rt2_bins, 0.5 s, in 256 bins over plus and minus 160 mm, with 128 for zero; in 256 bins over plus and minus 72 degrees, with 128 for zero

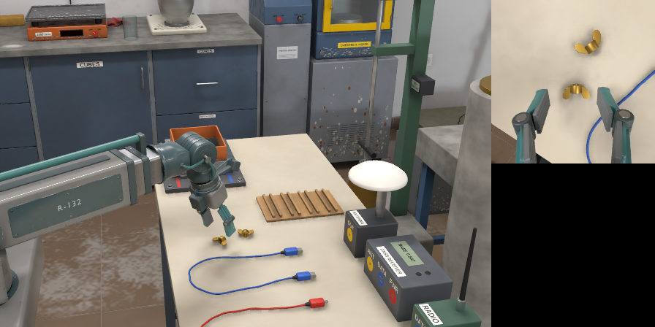R 544 266 52, 24 20 -95, 62 -78 -1, 58. Base. Camera 341 -971 804, 19 88 -43, 98 -21 0

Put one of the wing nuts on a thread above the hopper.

0 128 127 122 128 128 128 101 128 128 128
